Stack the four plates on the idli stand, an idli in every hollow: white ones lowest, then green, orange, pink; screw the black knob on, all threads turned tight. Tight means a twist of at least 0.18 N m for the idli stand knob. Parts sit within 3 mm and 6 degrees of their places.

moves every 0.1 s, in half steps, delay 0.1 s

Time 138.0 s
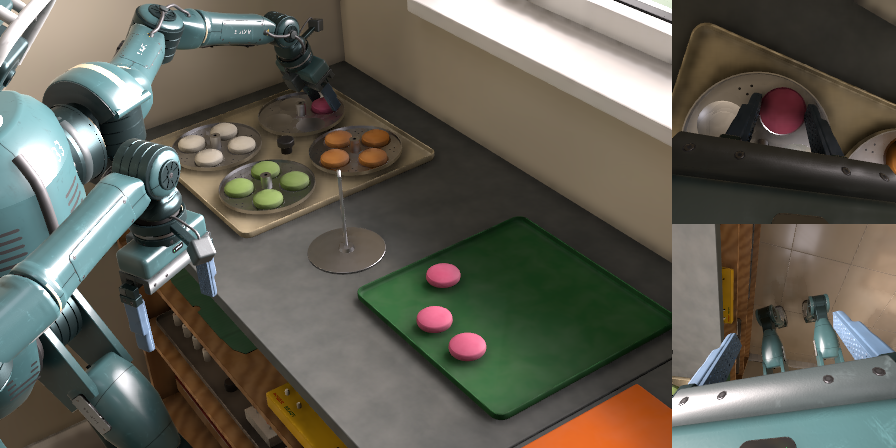C534 R430711518499600500445499417110e389671457 L471763751532591528566500425051e403686685

hold
hold
hold
L500492500
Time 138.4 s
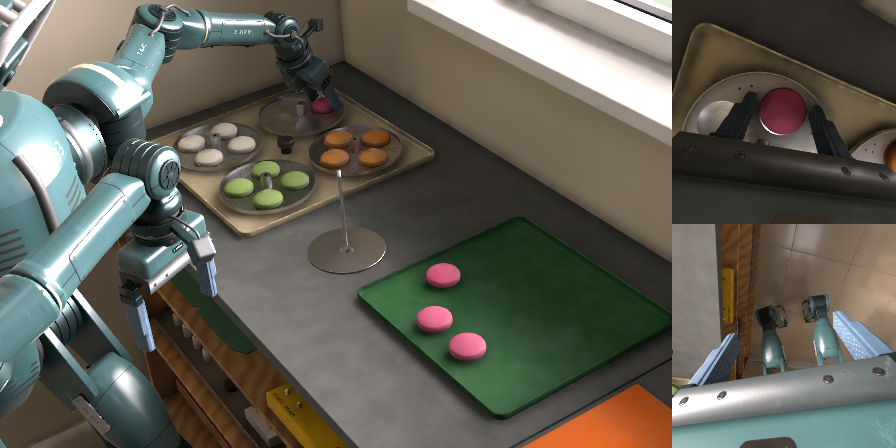C534 R430711518500600500445499417110e389671457 L471763751532591528566500425063e403686685

L501470498
L504450485499502502500
L516444457499506504500
L526456428498508506500
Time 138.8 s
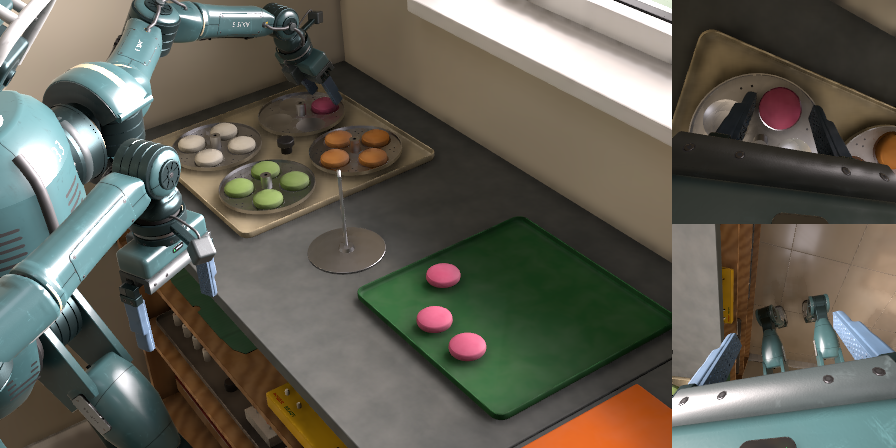C534 R430711518499600500445499417110e389671457 L471757750531591528566500425063e402682685

L533478410496510507500e491456495
L536496400496514507500
L537502396496514507500
L535502396495514509500
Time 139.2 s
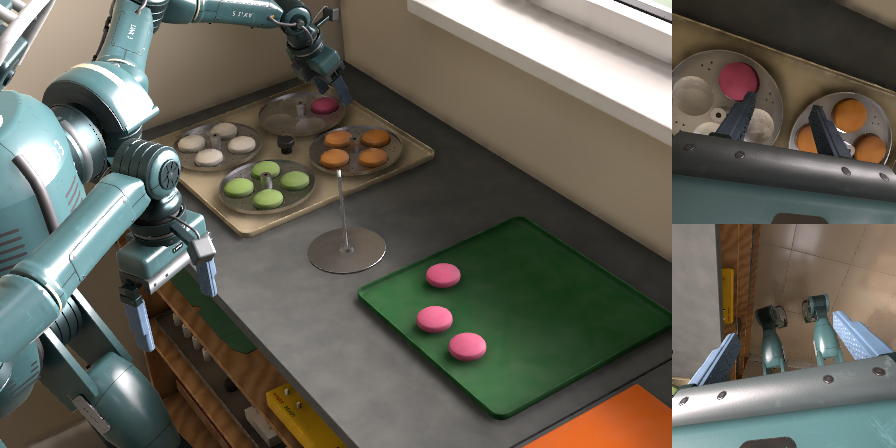C534 R430711518499600500445499417110e389671457 L478751728528593523558502419063e401669684

L535502396495514509500
L534504397496512507500e520488495
L535504396496512507500e524494496
L535502396495514509500e530496496
